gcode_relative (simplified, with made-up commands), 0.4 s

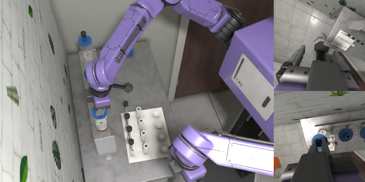R 613 -195 1100, 14 -3 -99, -18 -98 0, 18. L 493 143 1184, 0 0 -100, 0 -100 0, 94. Base. Camera 719 318 2020, -24 -48 -85, -90 44 0

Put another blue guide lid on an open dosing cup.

T1 G91 G1 X0.2 Y-8.7 Z-3.9 A0.0 B0.0 C0.0 S13.4
